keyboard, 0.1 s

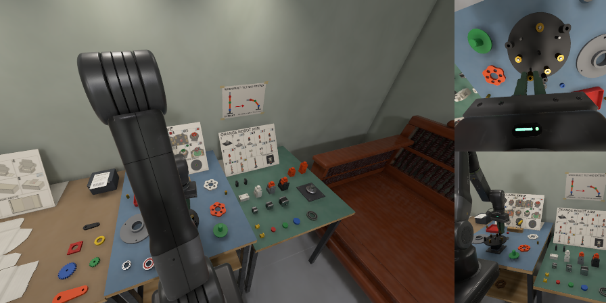R -175 620 466, 1 100 0, -99 1 -17, 13. Base. Camera 740, 0 58 81, 100 0 0

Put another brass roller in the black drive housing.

> f3 x13
